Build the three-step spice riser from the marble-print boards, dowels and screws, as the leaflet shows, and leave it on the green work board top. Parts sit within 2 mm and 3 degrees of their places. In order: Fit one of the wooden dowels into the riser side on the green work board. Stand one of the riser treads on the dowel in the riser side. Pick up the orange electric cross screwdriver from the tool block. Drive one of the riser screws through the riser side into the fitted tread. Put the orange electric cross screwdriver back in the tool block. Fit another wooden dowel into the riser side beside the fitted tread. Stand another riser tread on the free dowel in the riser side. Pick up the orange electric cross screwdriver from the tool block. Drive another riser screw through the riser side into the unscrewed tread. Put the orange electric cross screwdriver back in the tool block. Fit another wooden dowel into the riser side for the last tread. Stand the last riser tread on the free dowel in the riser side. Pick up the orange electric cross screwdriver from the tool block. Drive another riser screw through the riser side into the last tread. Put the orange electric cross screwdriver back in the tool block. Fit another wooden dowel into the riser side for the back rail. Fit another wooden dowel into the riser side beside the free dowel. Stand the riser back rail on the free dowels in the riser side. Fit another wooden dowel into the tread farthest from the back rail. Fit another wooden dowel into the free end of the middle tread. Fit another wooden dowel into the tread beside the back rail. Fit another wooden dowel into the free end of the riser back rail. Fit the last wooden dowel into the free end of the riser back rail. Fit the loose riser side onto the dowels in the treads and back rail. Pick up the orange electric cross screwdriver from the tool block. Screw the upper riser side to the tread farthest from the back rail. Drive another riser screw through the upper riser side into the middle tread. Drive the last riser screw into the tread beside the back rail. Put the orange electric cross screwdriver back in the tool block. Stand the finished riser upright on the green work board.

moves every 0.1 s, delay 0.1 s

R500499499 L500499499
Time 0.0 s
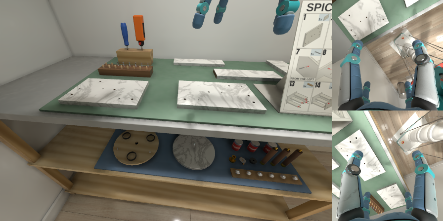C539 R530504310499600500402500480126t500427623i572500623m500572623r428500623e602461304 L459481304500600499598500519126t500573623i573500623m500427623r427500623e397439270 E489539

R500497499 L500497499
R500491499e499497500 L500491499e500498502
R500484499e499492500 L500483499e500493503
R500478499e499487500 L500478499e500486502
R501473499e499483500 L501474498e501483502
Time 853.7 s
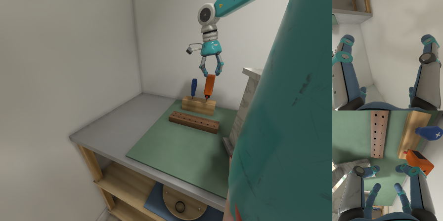C530 R551534389523597492588483544049t500469623i531500623m500531623r469500623e586456345 L383543203478502598428567483126t500586615i586500615m500414615r414500615e418491105 E445530

R488500444505533483500t500504500i495500500m500495500r505500500
R491500449506532483500t500504500i495500500m500495500r505500500
R496500455507531482500t500504500i495500500m500495500r505500500
R501501460510530480500t500504500i495500500m500494500r505500500
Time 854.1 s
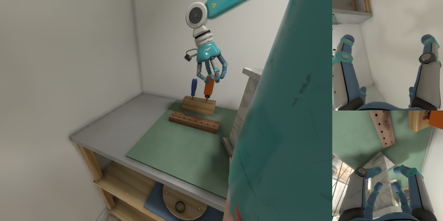C530 R547534366542590485590457498038t500474623i526500623m500525623r474500623e585456346 L383543203478502598428567483126t500586615i586500615m500414615r414500615e418491105 E445530

R505501463512531479500t500504500i495500500m500494500r505500500
R508502467514530479500t500504500i495500500m500494500r505500500
R509505470514527479500t500504500i495500500m500494500r505500500e489510507
R509516477513523481500t500504500i494500500m500494500r505500500
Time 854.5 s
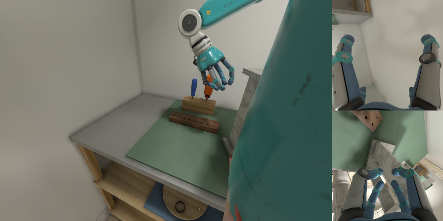C530 R550535351560577479563438453027t500479623i520500623m500519624r480500623e582460348 L383543203478502598428567483126t500586615i586500615m500414615r414500615e418491105 E445530

R509528485512518484500t500504500i494500500m500494500r505500500
R510542494510514488500t500504501i494500500m500494500r505500500
R510552500508510491500t500504500i494500499m500494499r505500500
R510556503506508492500t500505500i494500499m500494499r505500500
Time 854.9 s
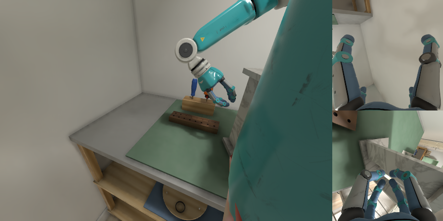C530 R554549346570566475534437430016t500483623i514500624m500513624r485500623e576469352 L383543203478502598428567483126t500586615i586500615m500414615r414500615e418491105 E445530

R510556504506507493500t500506500i494500500m500494500r505500500
R510554504507506494500t500505500m500495500r506500500
R509547502506505494500t500505500i495500500m500495500r506500500
R506533501504504496500t500505500i494500500m500495500r506500500
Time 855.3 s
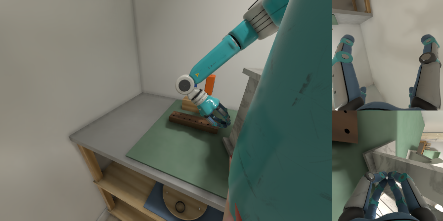C530 R558573347575561473520441422005t500490623i509500624m500507624r490500624e569486353 L383543203478502598428567483126t500586615i586500615m500414615r414500615e418491105 E445530

R503520501503502498500t500505500i494500499m500495499r507500499
R502508501502501499500t500506500r506500499
R501501500t500505498i491500496m500491496r508500496
Rt500506497i489500495m500490495r510500495
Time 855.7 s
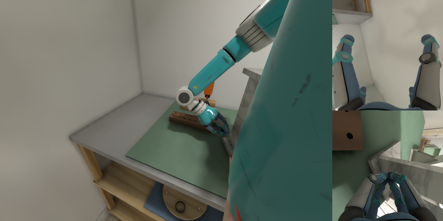C530 R560581347576559473515443419001t500493625i508500625m500507625r492500625e566494352 L383543203478502598428567483126t500586615i586500615m500414615r414500615e418491105 E445530

Ri491500496m500492496
R500499500t500506497i490500495m500491495r510500495
hold
hold
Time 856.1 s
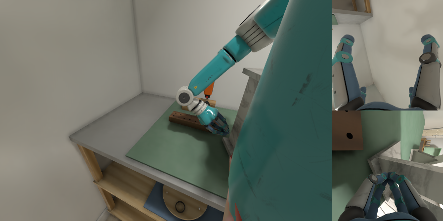C530 R559581347576559473516443419000t500493624i507500625m500506625r493500625e566494352 L383543203478502598428567483126t500586615i586500615m500414615r414500615e418491105 E445530

Ri491500495
R503500500
R506502500t500505497r509500495
R511504499
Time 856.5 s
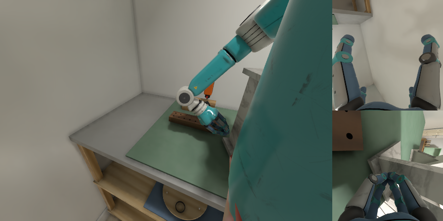C530 R560581347576559473516443420000t500493624i507500625m500506625r493500625e566494352 L383543203478502598428567483126t500586615i586500615m500414615r414500615e418491105 E445530

R515505498m500492495
R517504497t500505497
R518502496i492500495
R520501495500500499500
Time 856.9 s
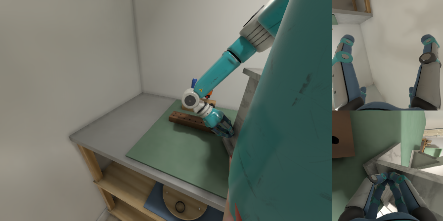C530 R566584347576559473516443419000t500493624i506500625m500507625r493500625e569494352 L383543203478502598428567483126t500586615i586500615m500414615r414500615e418491105 E445530

R521500494
R519499494m500492496
R520498494i493500496r508500495
R519499494m500493496
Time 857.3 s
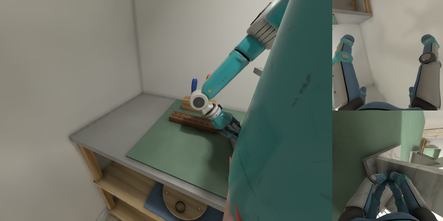C530 R574584344576559473515443420000t500493624i507500624m500507624r493500625e573492351 L383543203478502598428567483126t500586615i586500615m500414615r414500615e418491105 E445530

R521499494t500504497i493500496
R520499494r508500496
R519499495i493500496
R520499494
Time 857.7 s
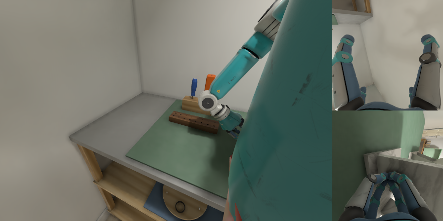C530 R581584343576559473516443419000t500493623i507500624m500506624r493500624e577490350 L383543203478502598428567483126t500586615i586500615m500414615r414500615e418491105 E445530

R520499493m500494496
R521499493i494500496
R519499494r507500496
R518498495
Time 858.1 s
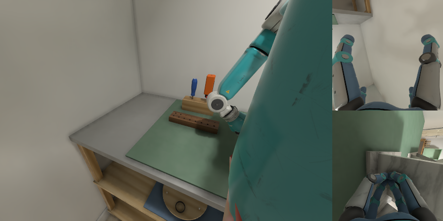C530 R589584340576559473515443420000t500493623i507500623m500506623r493500624e581488349 L383543203478502598428567483126t500586615i586500615m500414615r414500615e418491105 E445530

R517498495i494500497m500495497
R513499496
R509499496
hold
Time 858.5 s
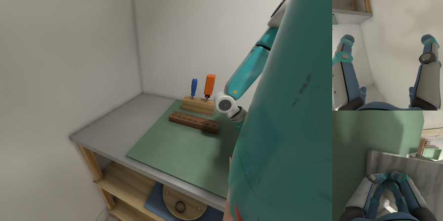C530 R595584339576559473515443420000t500493623i508500623m500506623r493500624e584486348 L383543203478502598428567483126t500586615i586500615m500414615r414500615e418491105 E445530

R503499498i494500497
R502499499m500496498
Rr506500497
hold
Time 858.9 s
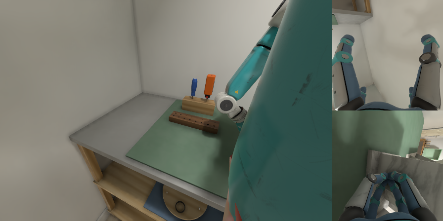C530 R595584339576559473515443420000t500493623i508500623m500506623r493500624e584486348 L383543203478502598428567483126t500586615i586500615m500414615r414500615e418491105 E445530

hold
Ri495500497m500496497r506500496
hold
hold
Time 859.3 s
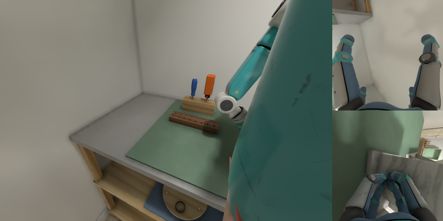C530 R596584338576559472515443420000t500493623i508500623m500506623r492500624e584486348 L383543203478502598428567483126t500586615i586500615m500414615r414500615e418491105 E445530

R497497502t500495502i503500501m500504502r497500501
R493495505t500461507i540500507m500541508r461500507
R488490509t500426495i579500492m500579493r422500492
R484484512t500420482i584500481m500581484r416500481
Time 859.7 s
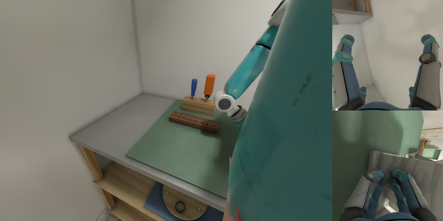C530 R593583340576559473516443420034t500473629i525500629m500520628r476500629e584485348 L383543203478502598428567483126t500586615i586500615m500414615r414500615e418491105 E445530

R483472512t500444477m500576466
R481463513t500474483m500544468
R480456513500500501500i509500492m500514488
R479454512501500502500m500499500r497500497
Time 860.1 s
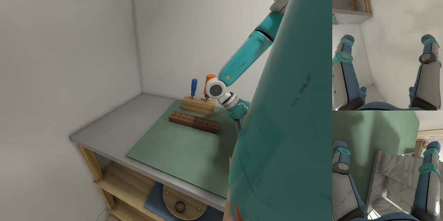C530 R585570346576559473516443419126t500404608i595500610m500601604r405500609e583479349 L383543203478502598428567483126t500586615i586500615m500414615r414500615e418491105 E445530

R474455510502500504500t500500499i502500498m500496504
R468457507502500507500m500497503
R462460504503500511500t500501500
R459465502505500513500m500501499r498500498
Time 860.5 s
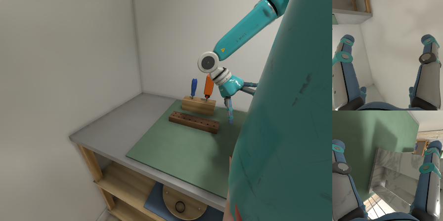C530 R573551350571566475521447418126t500404607i595500609m500596609r405500610e585466348 L383543203478502598428567483126t500586615i586500615m500414615r414500615e418491105 E445530

R457466502505500515500r498500498
R455466502505500516500i501500498m500501499r499500498
R455466502505500515500
R458467501505500514500
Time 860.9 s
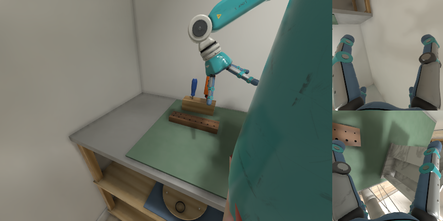C530 R553537351554582481531460414126t500404607i595500610m500595609r406500610e586458346 L383543203478502598428567483126t500586615i586500615m500414615r414500615e418491105 E445530

R456466501505500515500
R455466502505500516500
R457467502505501515500
R458467501505501515500
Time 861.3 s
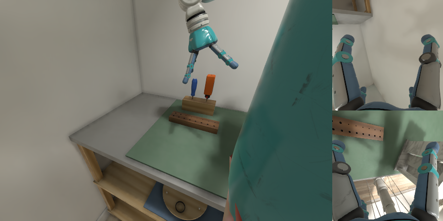C530 R534523352534593488539475411126t500404607i593500611m500595609r407500611e585454345 L383543203478502598428567483126t500586615i586500615m500414615r414500615e418491105 E445530

R456466501505500515500e490495504
R455466502505500515500
R458468502505500514500
R466473501504500512500
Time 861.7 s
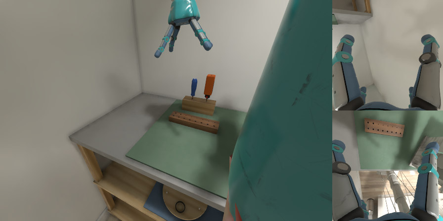C530 R514509353513599496542491410126t500404607i593500611m500595609r407500612e580453347 L383543203478502598428567483126t500586615i586500615m500414615r414500615e418491105 E445530

R475479501503500510500
R484487500502500506500
R492493500501500503500
hold
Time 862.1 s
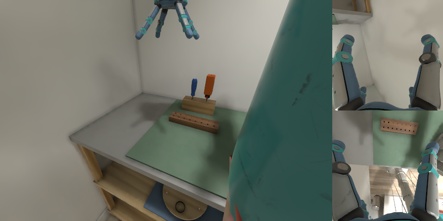C530 R503502354501600500543500410126t500404607i593500611m500595609r407500612e576453349 L383543203478502598428567483126t500586615i586500615m500414615r414500615e418491105 E445530

hold
hold
hold
hold
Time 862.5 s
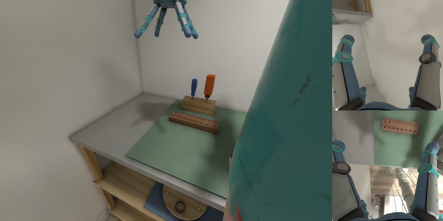C530 R503501354500600500543500410126t500404607i593500611m500595609r407500612e576453349 L383543203478502598428567483126t500586615i586500615m500414615r414500615e418491105 E445530

hold
hold
B500500499
B498500494
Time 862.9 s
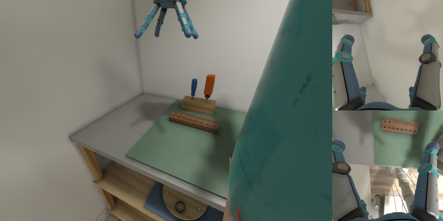C530 R503501354500600500543500410126t500404607i593500611m500595609r407500612e576453349 L383543203478502598428567483126t500586615i586500615m500414615r414500615e418491105 E445530

B494500484
R502499499 B489500472
R505498498 L503498499 B485500462
B482499452
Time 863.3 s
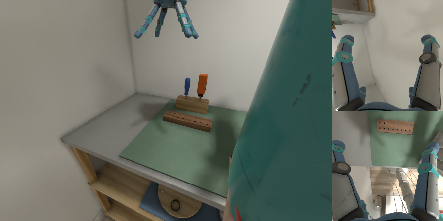C530 R504502354500600500543500410126t500404607i593500611m500595609r407500612e574453350 L383543203478502598428567483126t500586615i586500615m500414615r414500615e419491104 E445530

B479498442
L499499502 B476498430
R501499500 B473498418
B471497409
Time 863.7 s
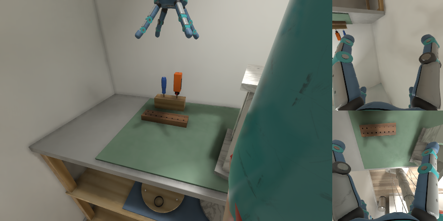C530 R504502354500600500543500410126t500404607i593500611m500595609r407500612e572453351 L383543203478502598428567483126t500586615i586500615m500414615r414500615e419491104 E445530

R502499499 B469496400
L500499501 B469495393
B470495390
L499499500500501500500 B470494389
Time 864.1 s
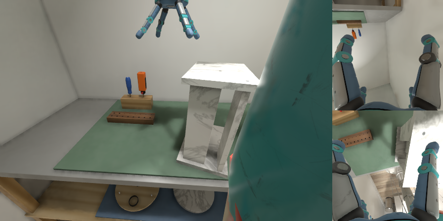C530 R504502354500600500543500410126t500404607i593500611m500595609r407500612e571452352 L383543204478502598428567483126t500586615i586500615m500414615r414500615e420491104 E445530

B472493392
B474492397
B475491401
L500499500 B477491408
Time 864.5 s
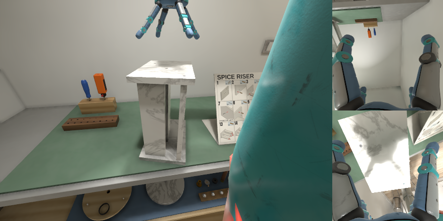C530 R504502354500600500543500410126t500404607i593500611m500595609r407500612e572452351 L383543204479502598428567483126t500586615i586500615m500414615r414500615e419491104 E445530

B479490416
R499499500 L500499499 B483488425
B486488434
B490488449
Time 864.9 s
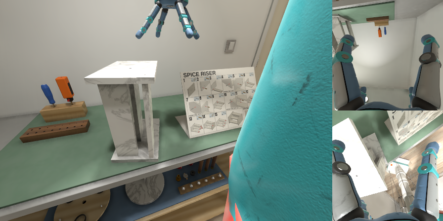C530 R504502354500600500543500410126t500404607i593500611m500595609r407500612e573453350 L383543203479502598428567483126t500586615i586500615m500414615r414500615e419491104 E445530

R498499499 L500500499500499500500 B494487466
R498498499
L499500499
R498499500
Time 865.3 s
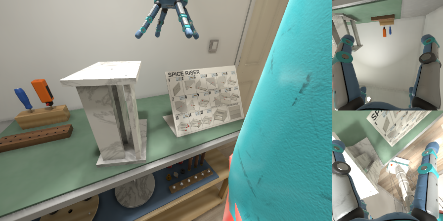C530 R504502354500600500543500410126t500404607i593500611m500595609r407500612e576453349 L383543203478502598428567483126t500586615i586500615m500414615r414500615e418491105 E445530

hold
L502498498
hold
hold
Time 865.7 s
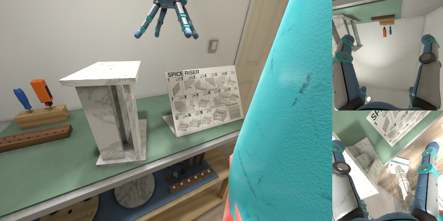C530 R503501354500600500543500410126t500404607i593500611m500595609r407500612e576453349 L383543203478502598428567483126t500586615i586500615m500414615r414500615e418491105 E445530

hold
hold
B500500500
hold
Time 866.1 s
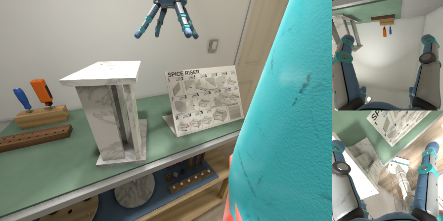C530 R503501354500600500543500410126t500404607i593500611m500595609r407500612e576453349 L383543203478502598428567483126t500586615i586500615m500414615r414500615e418491105 E445530

hold
hold
hold
hold
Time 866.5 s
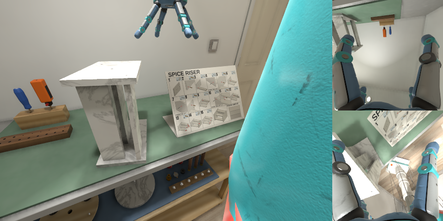C530 R503502354500600500543500410126t500404607i593500611m500595609r407500612e576453349 L383543203478502598428567483126t500586615i586500615m500414615r414500615e418491105 E445530

hold
hold
hold
hold
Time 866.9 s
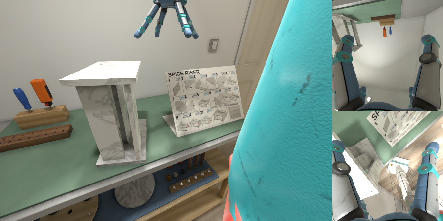C530 R503502354500600500543500410126t500404607i593500611m500595609r407500612e576453349 L383543203478502598428567483126t500586615i586500615m500414615r414500615e418491105 E445530

hold
hold
hold
hold
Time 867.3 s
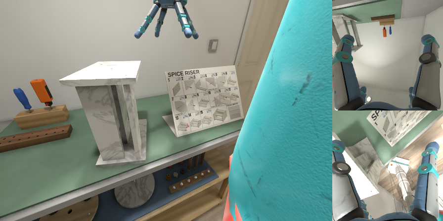C530 R503502354500600500543500410126t500404607i593500611m500595609r407500612e576453349 L383543203478502598428567483126t500586615i586500615m500414615r414500615e418491105 E445530

hold
hold
hold
hold
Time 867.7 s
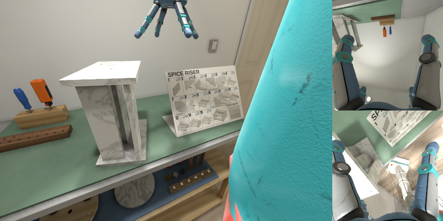C530 R503502354500600500543500410126t500404607i593500611m500595609r407500612e576453349 L383543203478502598428567483126t500586615i586500615m500414615r414500615e418491105 E445530

hold
hold
hold
hold
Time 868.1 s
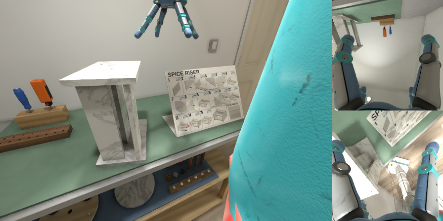C530 R503502354500600500543500410126t500404607i593500611m500595609r407500612e576453349 L383543203478502598428567483126t500586615i586500615m500414615r414500615e418491105 E445530

hold
R500499500
R499502502498503502500
R497506506494506504500
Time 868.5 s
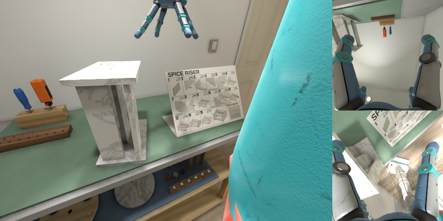C530 R503502354500600500543500410126t500404607i593500611m500595609r407500612e576453349 L383543203478502598428567483126t500586615i586500615m500414615r414500615e418491105 E445530

R494511511490509506500
R491515514487512508500
R490518515485514509500
R490517514485514509500
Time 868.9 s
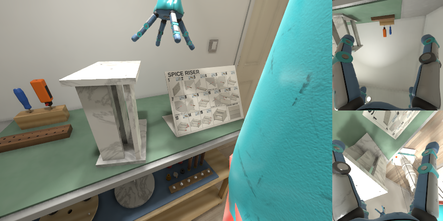C530 R500508359489598484529488405126t500404607i593500611m500595609r407500612e576455349 L383543203478502598428567483126t500586615i586500615m500414615r414500615e418491105 E445530

R493513511487511507500
R495508507491507504500
R498504503
hold
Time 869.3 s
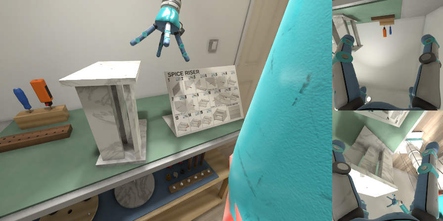C530 R496513362478593470517473405126t500404607i593500611m500595609r407500612e576458350 L383543203478502598428567483126t500586615i586500615m500414615r414500615e418491105 E445530

hold
R501498500
hold
hold
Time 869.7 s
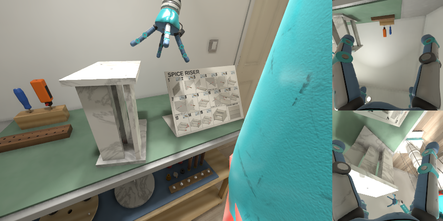C530 R496513363478593470517474405126t500404607i593500611m500595609r407500612e576458351 L383543203478502598428567483126t500586615i586500615m500414615r414500615e418491105 E445530

hold
hold
hold
R500499499
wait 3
